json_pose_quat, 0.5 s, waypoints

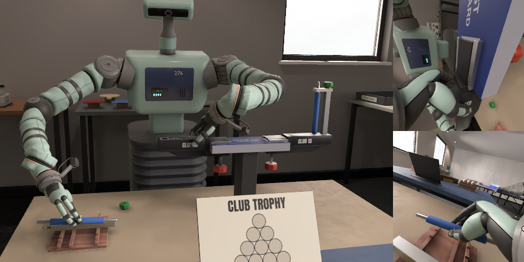R 643 -302 67, 20 54 -82, 97 1 24, 11, tips 12 26 105, 18 49 106, 3 50 105. L 494 18 221, 0 -66 -75, 100 -1 0, 34, tips 12 -12 105, 18 -59 105, 4 -59 105. Base. Camera 1562 -181 498, -96 19 -22, 19 98 2
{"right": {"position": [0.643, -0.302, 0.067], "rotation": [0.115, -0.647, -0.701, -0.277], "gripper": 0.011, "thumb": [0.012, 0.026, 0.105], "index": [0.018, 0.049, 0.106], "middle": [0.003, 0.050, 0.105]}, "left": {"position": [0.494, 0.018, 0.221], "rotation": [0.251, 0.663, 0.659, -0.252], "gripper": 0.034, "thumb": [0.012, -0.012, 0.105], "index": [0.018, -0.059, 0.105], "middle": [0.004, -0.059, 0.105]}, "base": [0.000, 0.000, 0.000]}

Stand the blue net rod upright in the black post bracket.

{"right": {"position": [0.644, -0.245, 0.162], "rotation": [-0.020, -0.476, -0.832, -0.284], "gripper": 0.000, "thumb": [0.014, 0.040, 0.101], "index": [0.018, 0.039, 0.103], "middle": [0.003, 0.047, 0.104]}, "left": {"position": [0.494, 0.020, 0.222], "rotation": [0.251, 0.664, 0.658, -0.252], "gripper": 0.019, "thumb": [0.015, -0.047, 0.094], "index": [0.017, -0.038, 0.098], "middle": [0.004, -0.047, 0.100]}}
